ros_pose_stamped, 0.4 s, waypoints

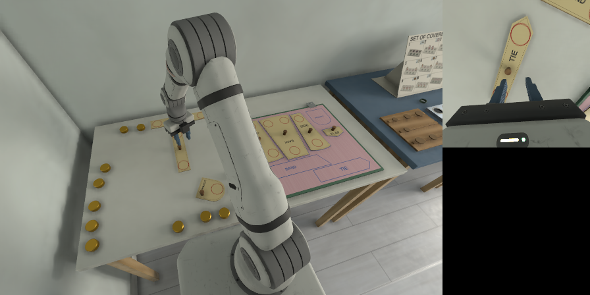R 580 130 67, -2 -1 -100, 43 -90 0, 40. Base. Camera -3 129 718, 60 -17 -78, -28 -96 0
pose: {position: {x: 0.5804, y: 0.1304, z: 0.0666}, orientation: {x: 0.976, y: 0.220, z: -0.009, w: 0.001}}
gripper: {position: 0.0398}
base: {forward: 0.0000, left: 0.0000, turn_left: 0.000}

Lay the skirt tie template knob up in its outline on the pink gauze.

pose: {position: {x: 0.5833, y: 0.1549, z: 0.0579}, orientation: {x: 0.974, y: 0.228, z: -0.003, w: 0.000}}
base: {forward: 0.0002, left: 0.0000, turn_left: 0.000}
